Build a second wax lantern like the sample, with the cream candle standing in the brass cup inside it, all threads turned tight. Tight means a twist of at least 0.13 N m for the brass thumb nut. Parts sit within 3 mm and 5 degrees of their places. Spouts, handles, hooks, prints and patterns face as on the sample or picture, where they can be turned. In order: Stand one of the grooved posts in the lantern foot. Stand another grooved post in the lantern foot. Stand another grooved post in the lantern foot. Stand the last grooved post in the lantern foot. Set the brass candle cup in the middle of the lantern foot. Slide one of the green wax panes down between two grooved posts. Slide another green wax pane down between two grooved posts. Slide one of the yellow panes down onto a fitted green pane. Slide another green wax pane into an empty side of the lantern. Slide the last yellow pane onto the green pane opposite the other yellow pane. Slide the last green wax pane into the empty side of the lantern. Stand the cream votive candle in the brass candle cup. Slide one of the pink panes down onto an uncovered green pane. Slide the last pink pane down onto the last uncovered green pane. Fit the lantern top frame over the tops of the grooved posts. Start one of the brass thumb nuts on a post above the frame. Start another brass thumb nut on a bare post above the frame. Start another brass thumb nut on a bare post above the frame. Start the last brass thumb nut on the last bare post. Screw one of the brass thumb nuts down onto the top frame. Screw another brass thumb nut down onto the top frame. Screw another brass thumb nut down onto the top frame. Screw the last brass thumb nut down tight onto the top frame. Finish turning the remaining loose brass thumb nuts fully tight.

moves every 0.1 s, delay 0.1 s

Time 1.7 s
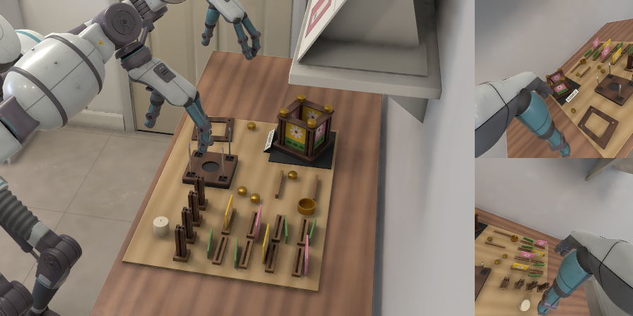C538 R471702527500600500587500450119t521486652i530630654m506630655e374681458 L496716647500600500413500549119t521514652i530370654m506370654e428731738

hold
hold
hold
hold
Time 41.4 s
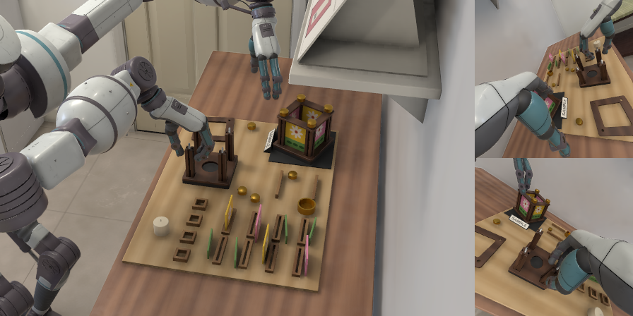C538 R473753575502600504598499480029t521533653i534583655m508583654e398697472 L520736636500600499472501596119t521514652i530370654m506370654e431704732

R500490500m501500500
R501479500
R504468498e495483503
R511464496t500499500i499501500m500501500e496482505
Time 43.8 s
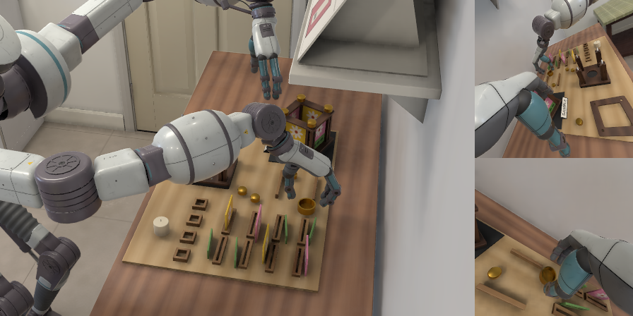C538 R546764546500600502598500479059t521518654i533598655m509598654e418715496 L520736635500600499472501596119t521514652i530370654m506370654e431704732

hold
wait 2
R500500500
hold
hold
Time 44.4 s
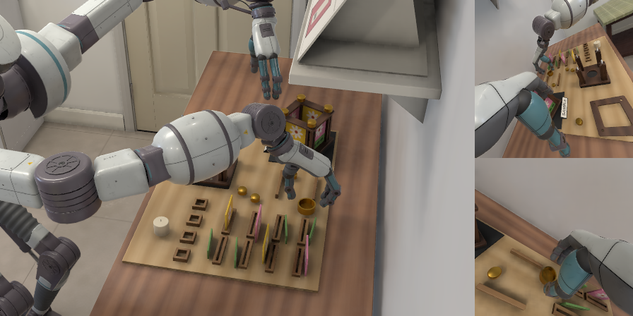C538 R546765546500600502598500479059t521518654i533598655m509598654e418715496 L520736636500600499472501596119t521514652i530370654m506370654e431704732

R500507500
R499513500
R499515499
R499513499
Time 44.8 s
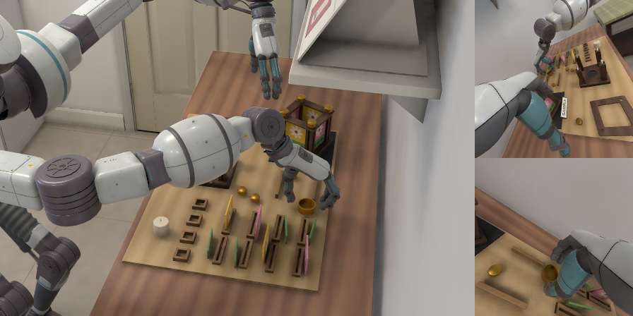C538 R546768546500600502598500479059t521518654i533598655m509598654e418717496 L520736636500600499472501596119t521514652i530370654m506370654e431704732

R499508500
hold
R500499501
Rt501505500i500498500m500498500
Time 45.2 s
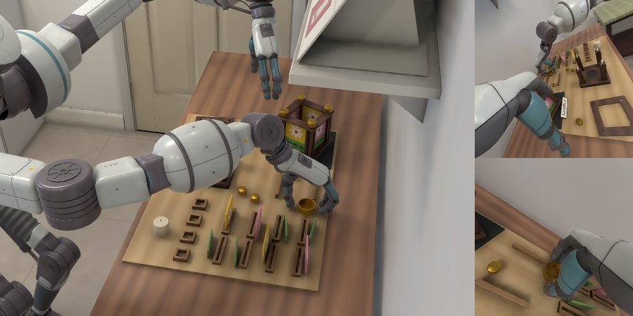C538 R546771545500600502598500479059t521518654i533598655m509598654e418719495 L520736636500600499472501596119t521514652i530370654m506370654e431704732

Rt501508500i500494500m500495500
Rt500511500i500491500m500492500
Rt500511500i500490500m500490500
Rt500510500i500490500m500490500
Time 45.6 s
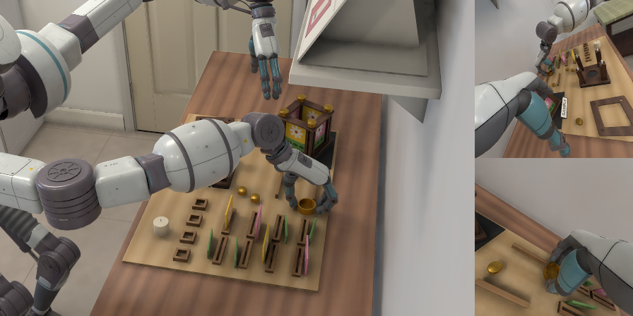C538 R546771545500600502598500479043t521528654i533590655m509591654e418718495 L520736636500600499472501596119t521514652i530370654m506370654e431704732

Rt500499499i500498499m500501500
Rt501505498i500497499m500500499
Rt501512497i499496498m499497498
Rt501515497i499493498m499494498
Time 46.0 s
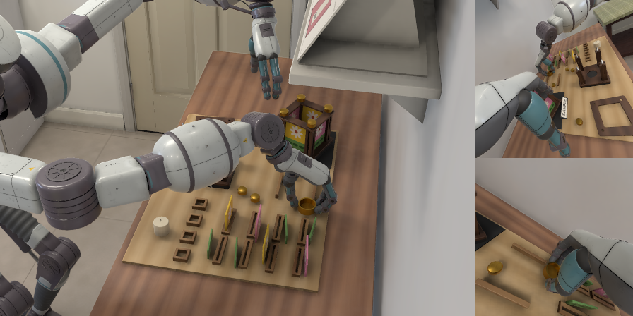C538 R546771546500600502598500479039t521529653i534587655m509589654e418718495 L520736636500600499472501596119t521514652i530370654m506370654e431704732

R500500500t501511498i499494499m500496499
Ri499493499m500495499
Rt501511498
hold
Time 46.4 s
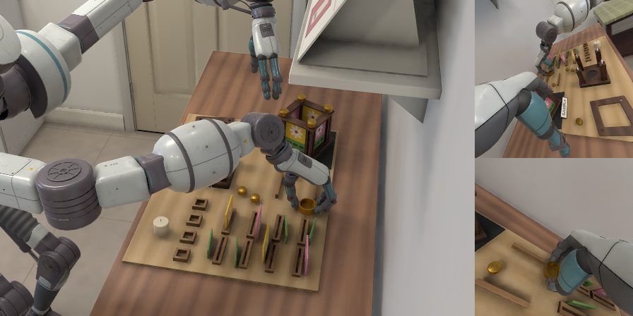C538 R546771546500600502598500479037t521530653i534587655m509588654e418719495 L520736636500600499472501596119t521514652i530370654m506370654e431704732

hold
Rt501512498i499493499
R500499500
Rt501513497
Ri499492498m500495498
hold
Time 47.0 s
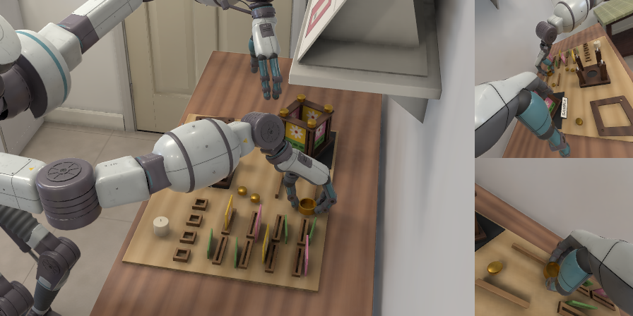C538 R546771545500600502598500479037t521530653i533588655m509588654e418718495 L520736636500600499472501596119t521514652i530370654m506370654e431704732

hold
R499492500
R498484501
R491475506e496483497
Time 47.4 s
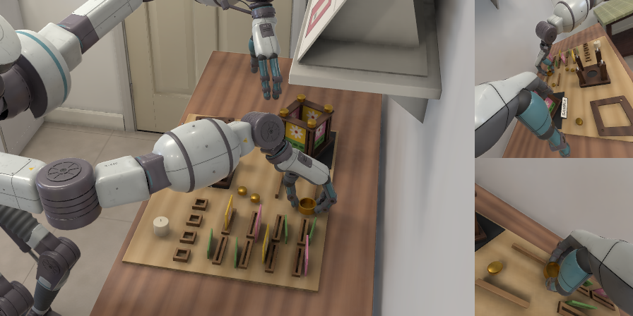C538 R546770546500600502598500479037t521530653i533587655m509588654e418718495 L520736635500600499472501596119t521514652i530370654m506370654e431704732

R481471512e492477492
R470471517
R463475522
R460477524
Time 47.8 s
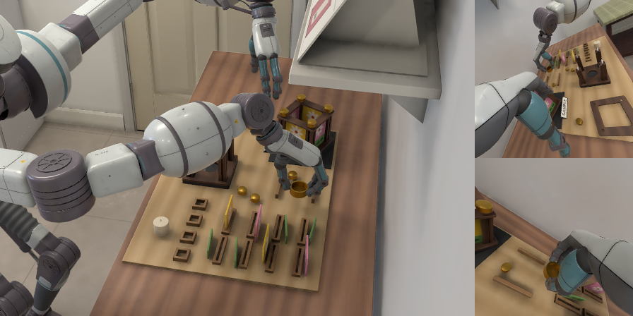C538 R538758550501600501598500479037t521530653i533587655m509588654e415710492 L520736636500600499472501596119t521514652i530370654m506370654e431704732

R460477524e489480489
R459477525e489479491
R459477525e489478493
R459479525e490480495
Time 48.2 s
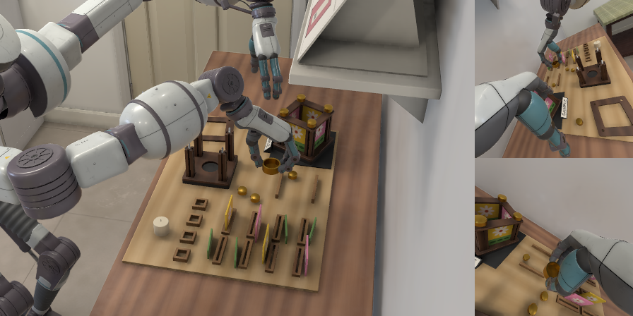C538 R521748561501600501598499479037t521530653i533587655m509588654e410702486 L520736635500600499472501596119t521514652i530370654m506370654e431704732

R459477525
R459477525
R459479526e493481501
R458488526e494484501
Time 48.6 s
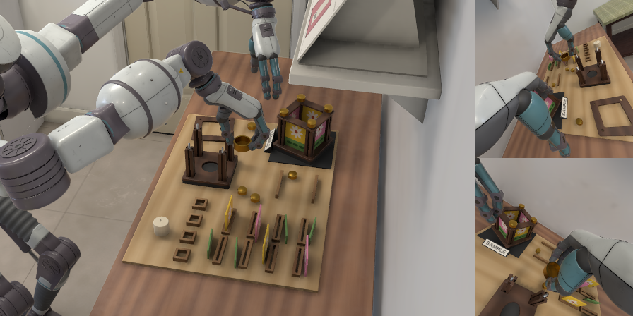C538 R503739571501600501598499479037t521530653i533587655m509588654e406694484 L520736636500600499472501596119t521514652i530370654m506370654e431704732

R459501525e496491500
R469522519e501504499
R481541512e505516497
R492551505e507523496
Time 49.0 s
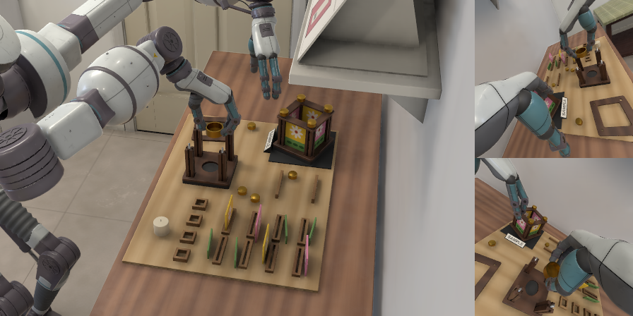C538 R487739581501600501598499479037t521530653i533587655m509588654e404690484 L520736636500600499472501596119t521514652i530370654m506370654e431704732

R498550502e507523497
R500541501e506520498
R500529501e504514499
R499514500e502507500
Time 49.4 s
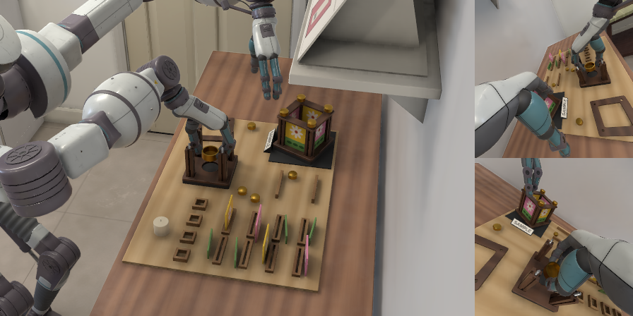C538 R485760582500600501598500479037t521530653i533587655m509588654e407699483 L521736635500600499472501596119t521514652i530370654m506370654e431704732

R500504500
R500499500
hold
R500501500
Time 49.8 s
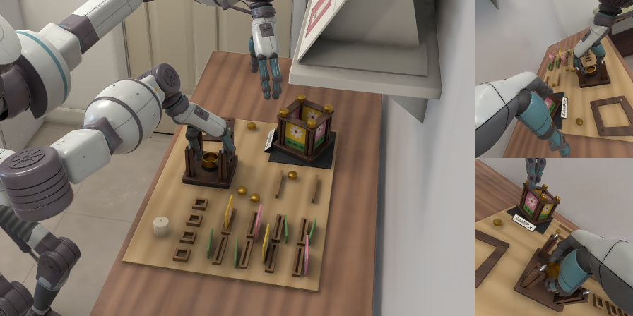C538 R485763583500600501598500479037t521530653i533587655m509588654e408701483 L520736636500600499472501596119t521514652i530370654m506370654e431705732

R500503500
R500506500501500500500
R500507501
R500507500
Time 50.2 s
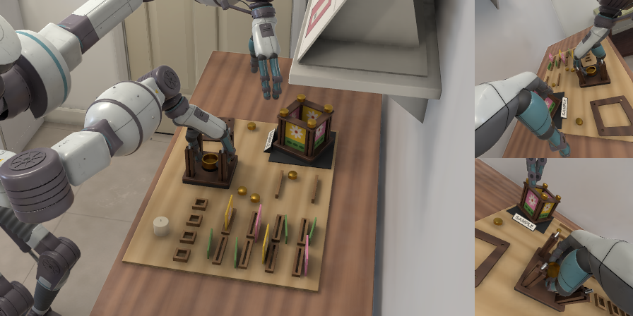C538 R485765583500600502598500479037t521530653i533587655m509588654e408702483 L520736636500600499472501596119t521514652i530370654m506370654e431705732

R500507500
R500506500t500510498i499494499m500496499
R500504500t500503500i500498500m500499500
Rt500499500i500501500m500501500
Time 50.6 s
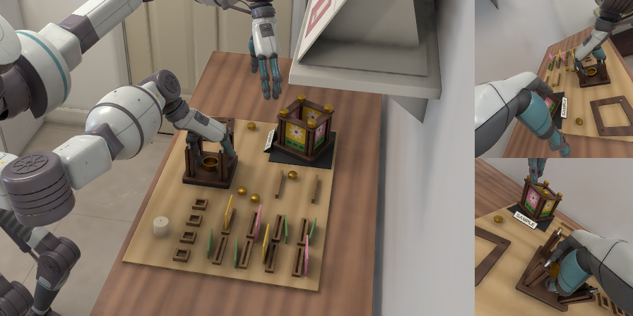C538 R485767583500600502598500479037t521530653i533587655m509588653e408704483 L520736636500600499472501596119t521514652i530370654m506370654e431705732

hold
Rt500499500m500501500
Rt500498500i500501500m500501500
Rt500496500i500503500m500503500
R500502500t500496500i500504500m500503500
Rt500496500m500502500
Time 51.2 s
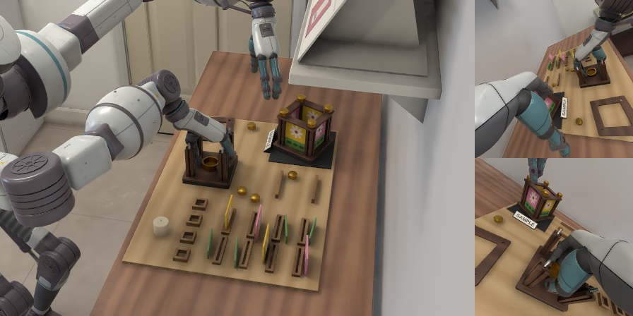C538 R485767583500600502598500479041t522528653i534589655m509590654e408704483 L520736636500600499472501596119t521514652i530370654m506370654e431705732

Rt500496500m500499500
hold
R500502500i499502500
Rm500499500
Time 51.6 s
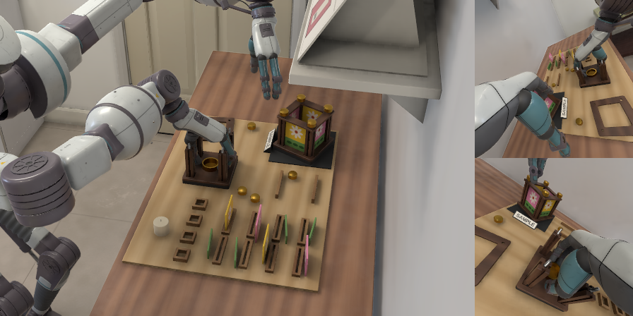C538 R485768583500600502598500479046t521525653i534592654m509591654e408704483 L520736636500600499472501596119t521514652i530370654m506370654e431705732

Rt499498501
Ri500501500
R500500500
R500492500i501499500
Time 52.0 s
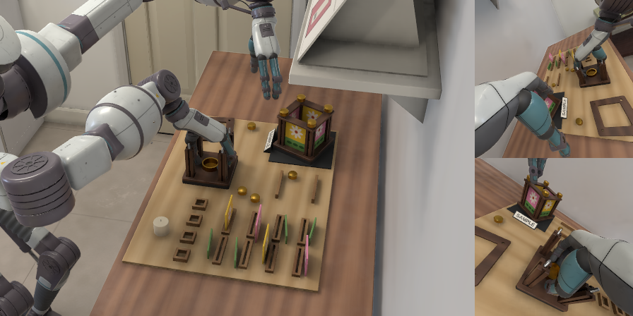C538 R485767583500600503598500479046t521525653i533593654m509590654e408704483 L520736636500600499472501596119t521514652i530370654m506370654e431705732

R500480500t500499500e497488501
R500466500500499499500m500501500e494479501
R499457499m500501501
R500451493500498499500t500501500
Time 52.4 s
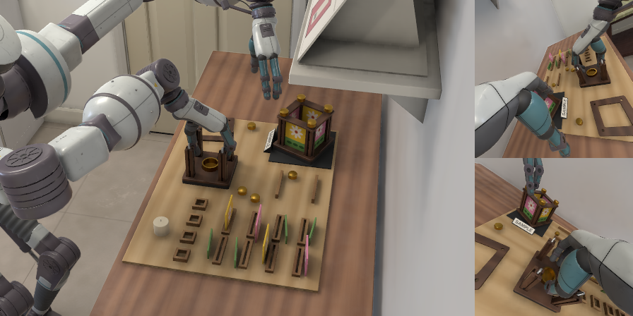C538 R485757583501600502598500480048t521523653i534592654m509591654e407700483 L520736635500600499472501596119t521514652i530370654m506370654e431704732

R501452484t500502500i500499500m500500501e486480491
R501462469499498499500t500506500i500495500m500496500e480485481
R501477457t500508500i500492500m500492500e475495470
R502494448500498500500t500510500i500490500m500490500e475507466
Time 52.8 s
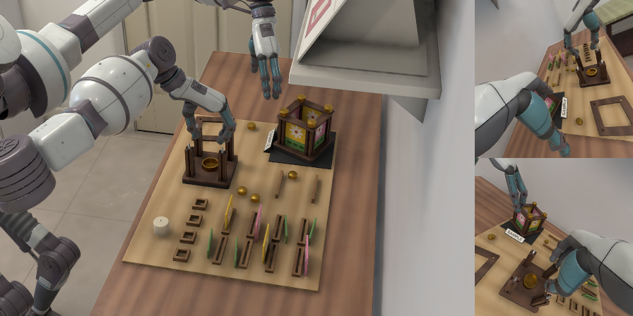C538 R485739574502600501598498483041t521527653i534589654m509589655e401692478 L520736636500600499472501596119t521514652i530370654m506370654e431704732

R503506446500498500500t500511500i500490500m500489500e473513463
R502513445500498499500t500504500i500495500m500495500e471516463
R502513446t500503500i500495500m500496500e472516467
R502512447500499500500i500499500e473517470
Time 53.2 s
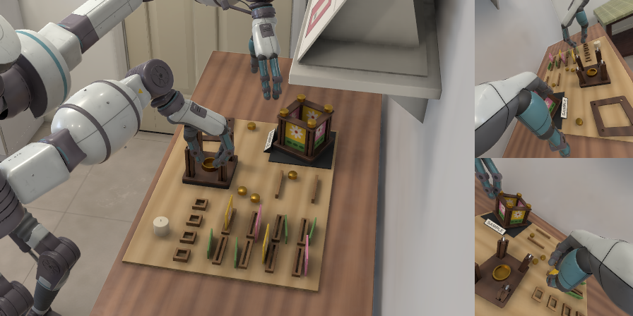C538 R486742550503600502599497486021t521537653i534579655m509578655e389696463 L520737635500600499472501596119t521514652i530370654m506370654e431704732

R502512447500499500500t501506498i500497499m500496498e473518472
R502514446499498499500t500502500i500499500m500499500e471517473
R502515447t500504499i500498499m500498499e472515476
R501523453500499499500t500507498i499496499m500497499
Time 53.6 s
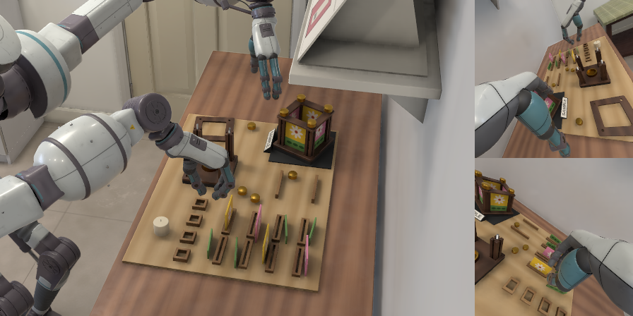C538 R487747527504600501599496488015t522541653i534576654m509575654e377703451 L520736636500600499472501596119t521514652i530370654m506370654e431705732

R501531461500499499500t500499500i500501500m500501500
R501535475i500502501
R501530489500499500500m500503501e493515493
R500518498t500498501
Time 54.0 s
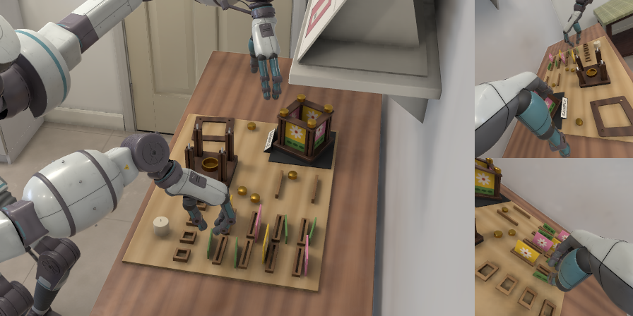C538 R487760513505600502599496489014t522541652i533576654m509575654e369713443 L520736635500600499472501596119t521514652i530370654m506370654e431704732

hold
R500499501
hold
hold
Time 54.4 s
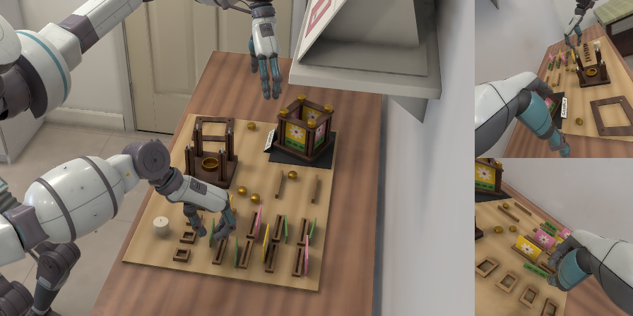C538 R487763513505600501599496490016t521540653i533576654m509576654e368714442 L520736636500600499472501596119t521514652i530370654m506370654e431704732

hold
R503488501500499500500
R508477502
R523477506499499500500
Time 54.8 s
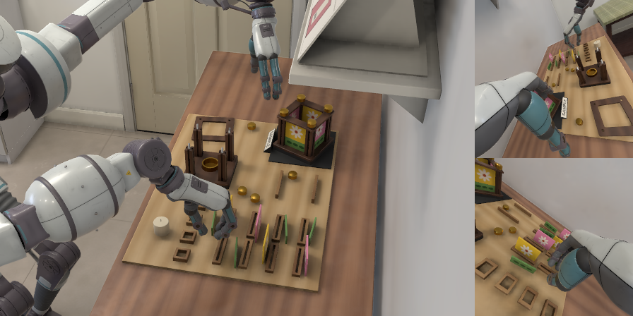C538 R488760513505600502599496491016t521540653i533576654m509576654e369714443 L520736635500600499472501596119t521514652i530370654m506370654e431705732

R539485511499499500500e531491521
R549493514500498500500e537495526
R552498513e537498528
R551501513500499499500
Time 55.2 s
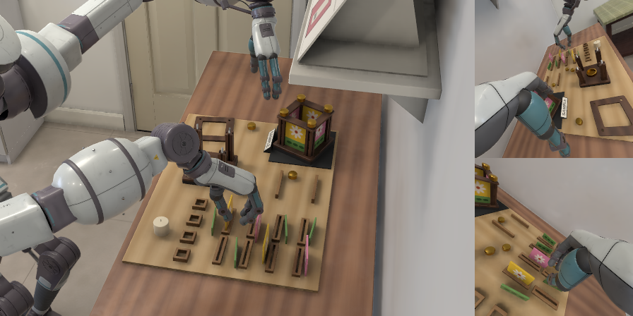C538 R505754518504600501600496493016t521540653i533576654m509576654e380710451 L520736636500600499472501596119t521514652i530370654m506370654e431704732

R550501513500499499500
R549506513500498499500
R546511512e532507532
R531520508499499499500
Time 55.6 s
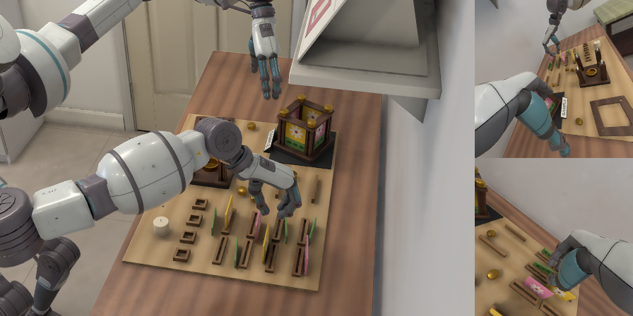C538 R526755523503600502600497495016t521540653i533576654m509576654e396712465 L520736636500600499472501596119t521514652i530370654m506370654e431704732

R515523504
R504517500
hold
hold
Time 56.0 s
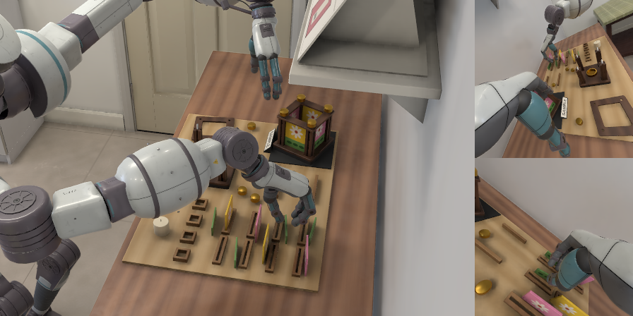C538 R532763525504600501600496496016t521540653i533576654m509576654e402716471 L520736635500600499472501596119t521514652i530370654m506370654e431704732

hold
hold
hold
R501505499
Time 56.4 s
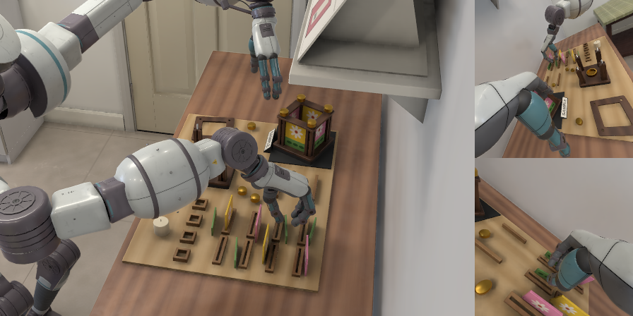C538 R532763525504600501600496496016t521540653i533576654m509576654e402716471 L520736636500600499472501596119t521514652i530370654m506370654e431704732

R500510499500499500500
R500513500
R500511500
R500511501
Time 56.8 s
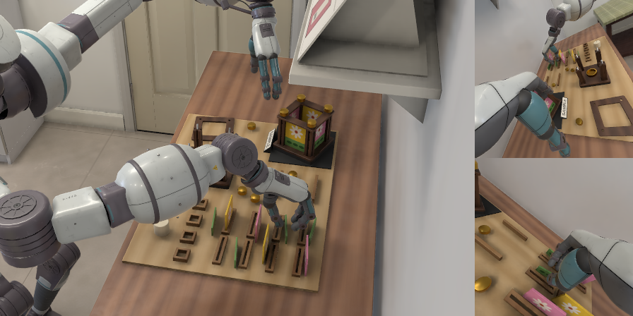C538 R532767524504600501600496497016t521540653i533576654m509576654e402719470 L520736635500600499472501596119t521514652i530370654m506370654e431704732

R500510500
R500506500
hold
Ri500499500m500499500
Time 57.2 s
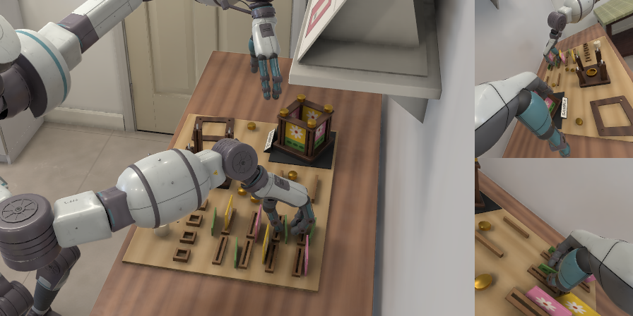C538 R532770525504600501600496496016t521540653i533576654m509576654e402721470 L520736636500600499472501596119t521514652i530370654m506370654e431704732

Ri500496500m500496500
Ri500496500
Ri500495500m500495500
Ri500495500m500496500
Ri500495500m500495500
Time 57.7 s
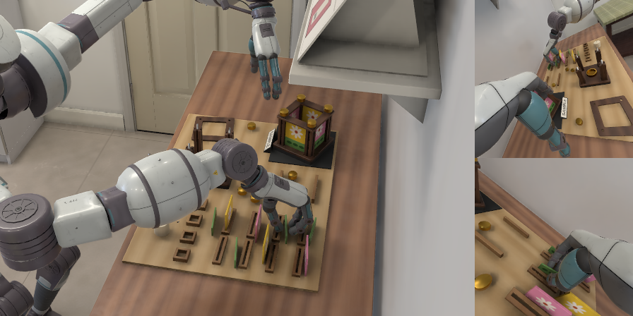C538 R532770525504600501600496496011t521540653i534571655m509571654e402721470 L520736636500600499472501596119t521514652i530370654m506370654e431704732

Ri500495500m500495500
Ri500496500m500495500
Rt500505499i500499499m500500499
Rt500507499i499499499m500501499
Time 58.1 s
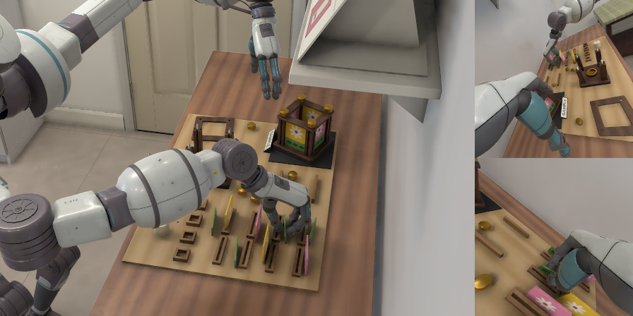C538 R532770525504600501600496496005t521540653i534565655m509565654e402721470 L520736636500600499472501596119t521514652i530370654m506370654e431704732

Rm500501499
hold
Rt501505498i500497499m500497499
Rt501506498
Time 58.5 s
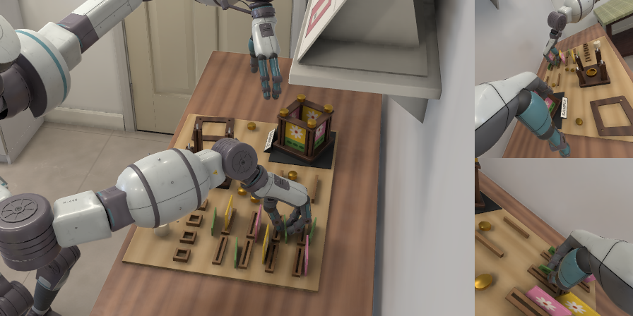C538 R532770525504600501600496496002t521544653i533566654m509567653e402721470 L520736636500600499472501596119t521514652i530370654m506370654e431704732

Rt501507498i500496499
Rt501508498i499496499m499497499
Rt501509498
R501500500t501510497i499495498m499496499
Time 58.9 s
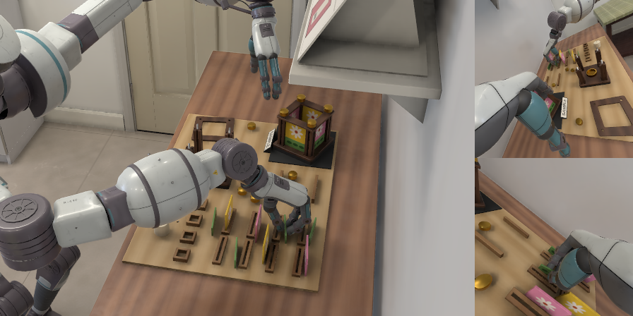C538 R532770525504600501600496496000t522544653i533565654m509565653e402721470 L520736636500600499472501596119t521514652i530370654m506370654e431704732

R501493500t501511497e499494500
R500483500t501512497i499494498m500495498e498488500
R497469503500501500500t501513496e499482502
R493458508500503499500t501510497e496477501
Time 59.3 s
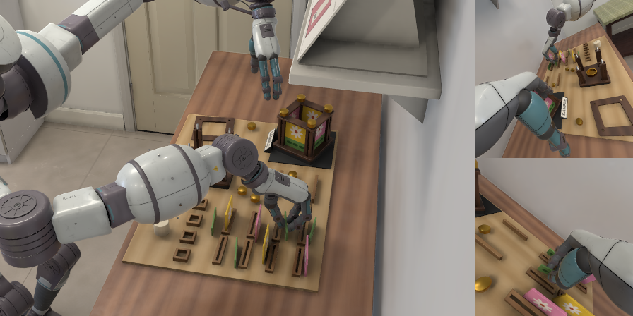C538 R532765525504600501600496496000t522545653i534564654m509565654e402718470 L521737635500600499472501596119t521514652i530370654m506370654e431705732

R484457517500503500500e495473501
R475462525500503500500
R469471533500503500500t501511497
R465481537500503501500t501513496i498493497m499494497e494483499
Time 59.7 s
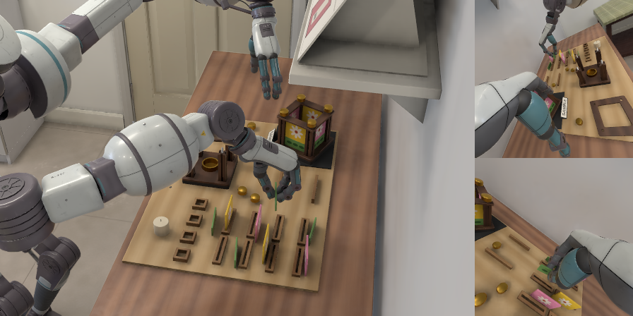C538 R524748533505600501600495492000t522545653i534564654m509565654e400708470 L520736636500600499472501596119t521514652i530370654m506370654e431704732

R463486539500502501500t501515495m499493497e495481501
R462488540500502501500t502516495i498492497e496483502
R462488540500503501500e498483505
R462488540e499482507
